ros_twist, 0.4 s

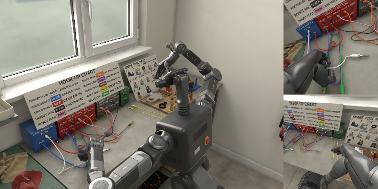R 395 -280 332, -27 55 -79, 94 -3 -34, 96, tips 15 -12 123, 21 106 124, 4 106 125, -13 107 122, -28 104 102. L 414 327 26, 2 -22 -97, -100 -9 0, 10, tips 18 -29 107, 17 -65 108, 6 -43 74, -10 -40 66, -22 -39 59. Base. Camera -432 937 974, 56 -68 -47, -77 -64 2

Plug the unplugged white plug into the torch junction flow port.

right_twist: {linear: {x: 0.000, y: 0.000, z: 0.000}, angular: {x: 0.00, y: 0.00, z: 0.00}}
right_gripper: {position: 0.096}
right_thumb: {thumb_x: 0.000, thumb_y: 0.000, thumb_z: 0.000}
right_index: {index_x: 0.000, index_y: 0.000, index_z: 0.000}
right_middle: {middle_x: 0.000, middle_y: 0.000, middle_z: 0.000}
right_ring: {ring_x: 0.000, ring_y: 0.000, ring_z: 0.000}
right_little: {little_x: 0.000, little_y: 0.000, little_z: 0.000}
left_twist: {linear: {x: 0.017, y: -0.106, z: 0.105}, angular: {x: 0.00, y: 0.00, z: 0.00}}
left_gripper: {position: 0.010}
left_thumb: {thumb_x: 0.000, thumb_y: 0.000, thumb_z: 0.000}
left_index: {index_x: 0.000, index_y: 0.000, index_z: 0.000}
left_middle: {middle_x: 0.000, middle_y: 0.000, middle_z: 0.000}
left_ring: {ring_x: 0.000, ring_y: 0.000, ring_z: 0.000}
left_little: {little_x: 0.000, little_y: 0.000, little_z: 0.000}
cmd_vel: {linear: {x: 0.000, y: 0.000}, angular: {z: 0.000}}
